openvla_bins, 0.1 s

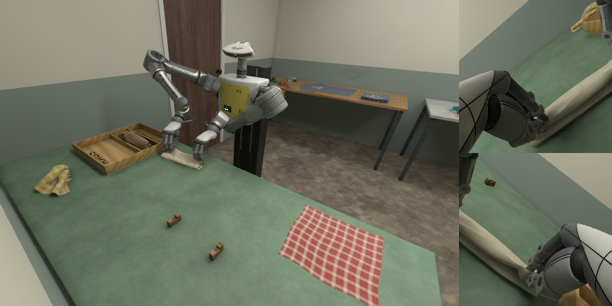R -321 -26 1133, -14 97 22, -34 16 -93, 0, tips 18 47 133, 26 58 135, 7 58 135, -12 52 132. L -160 21 1060, -20 95 25, 52 -12 85, 0, tips 18 -48 133, 28 -57 136, 7 -58 136, -12 -51 131. Base. Camera 1410, 3 -87 -50

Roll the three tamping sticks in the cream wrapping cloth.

129 127 130 128 128 128 0 128 128 128 128 128 128 128 128 128 128 128 128 129 128 130 128 128 128 0 128 128 128 128 128 128 128 128 128 128 128 128 128 128 128
